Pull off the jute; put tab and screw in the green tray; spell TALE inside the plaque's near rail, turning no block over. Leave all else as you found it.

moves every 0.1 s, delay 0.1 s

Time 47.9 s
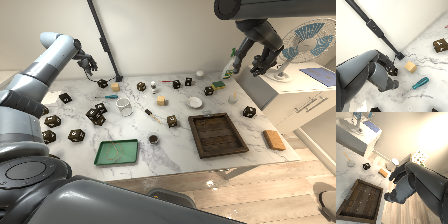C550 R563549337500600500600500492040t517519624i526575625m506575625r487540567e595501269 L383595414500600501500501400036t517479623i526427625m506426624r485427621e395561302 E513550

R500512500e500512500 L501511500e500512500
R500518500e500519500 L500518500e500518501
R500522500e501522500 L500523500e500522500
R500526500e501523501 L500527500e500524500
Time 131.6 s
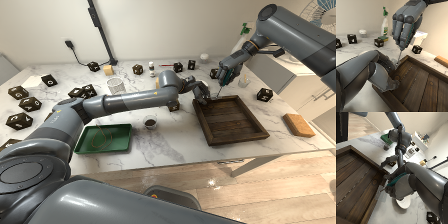C550 R566580365500600500400500498001t524536622i525562625m506546618r486543556e602540286 L547597353567568470457503410034t517478624i526428625m506428624r485428621e419578315 E513550

R500503499500554500500
R500503500501551501500e522480462
R500503500501547501500
R499503500500545500500e506480478 Lr500495502
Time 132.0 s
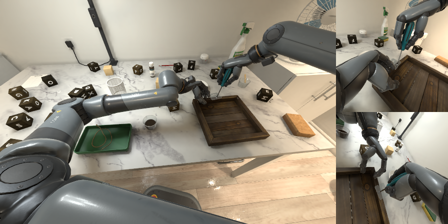C550 R566580364500600499433500574002t524536622i525562625m506546618r486543556e617531265 L546597354567568470457503410034t517478624i526428625m506428624r485428621e419578316 E513550

R499503501500544500500
R499503502501544499500
R499503502500546499500
R499503502500549499500
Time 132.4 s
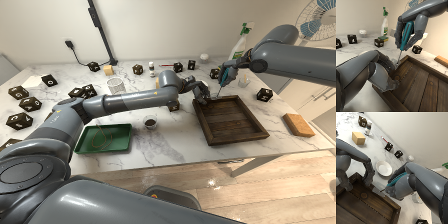C550 R565579364499600499494501600001t524536622i525562625m506546618r486543556e616526263 L546596354567569470457503410034t517478624i526428625m506428624r485428621e419578316 E513550

R499503503500551499500e484493523
R499503503500553498500
R499503503500554498500e470493536
R499502504500555498500e463490537
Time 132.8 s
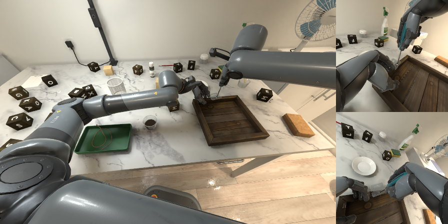C550 R564580364498600500566502575002t524536622i525562625m506546618r486543556e608523275 L546597354567569470457503410034t517478624i526428625m506428624r485428621e419578316 E513550

R500502504500555498500e458491536
R500501504499554498500e458498534 Lr500495501
R501501503499545498500e464500527
R501501503499532498500e470495517
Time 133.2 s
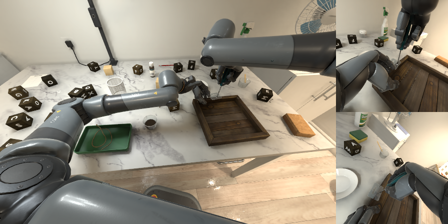C550 R564580364498600500600502509001t524536622i525562625m506546618r486543556e592521288 L547597353567568470457503410034t517478624i526428625m506428624r485428621e419578315 E513550

R501501502500518498500
R501501501500506499500
hold
Rt498513496m500502502
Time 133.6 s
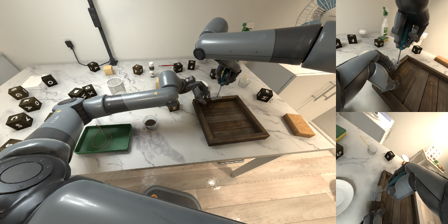C550 R564580365499600500600501492001t524536622i525562625m506546618r486543556e587520290 L547597353567568470457503410034t517478624i526428625m506428624r485428621e419578315 E513550

Rt497511496i499485495
R500504501500493499500t498513495i499484494
R498507500499484498500t498513496i499485495
R499509499499470499500t498514495i499484494
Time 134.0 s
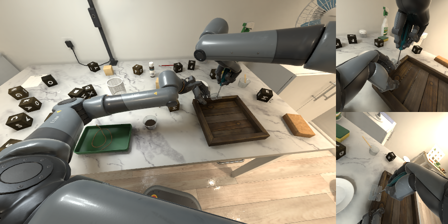C550 R564580365500600500600500504001t525536622i525562625m506546618r486543556e589520289 L547597353567568470457503410034t517478624i526428625m506428624r485428621e419578316 E513550

R501509499499456500500t498516494i498483494m500501501
R502508498498449501500
R502508499498447501500
R502508500498447500500t497515494
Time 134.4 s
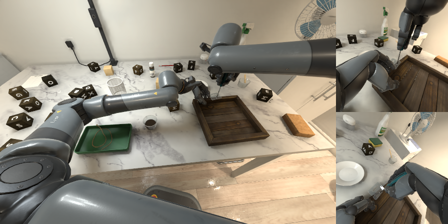C550 R564580364500600500574500567001t525537622i525562626m506545618r486543556e604520277 L546597354567568470457503410034t517478624i526428625m506428624r485427621e419578316 E513550

R502508500498447500500
R503508500498447501500
R503508500499447501500 Lr500496502
R504508501499447501500
